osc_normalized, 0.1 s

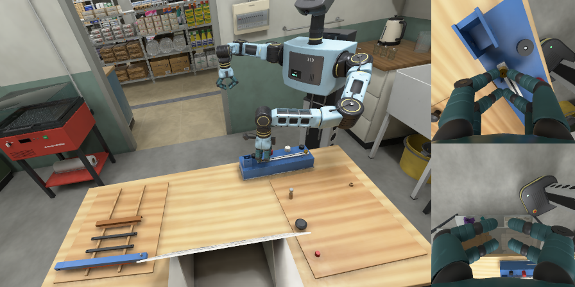R 362 -340 234, 0 0 -100, -87 50 0, 13, tips 19 -15 109, 19 14 109, -19 15 109, -19 -15 109. L 547 139 94, 0 0 -100, -84 -54 0, 10, tips 18 13 129, 19 -13 130, -19 -6 128, -19 6 128. Base. Camera 1083 678 770, -39 -70 -60, -81 57 -14

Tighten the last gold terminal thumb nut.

[0.000, 0.000, 0.000, 0.000, 0.000, 0.000, 0.78, 0.000, 0.000, 0.000, 0.000, 0.000, 0.000, 0.000, 0.000, 0.000, 0.000, 0.000, 0.000, 0.002, 0.001, 0.000, 0.006, 0.001, -0.037, 1.00, 0.000, 0.000, 0.000, 0.000, 0.000, 0.000, 0.000, 0.000, 0.000, 0.000, 0.000, 0.000, 0.000, 0.000, 0.000]
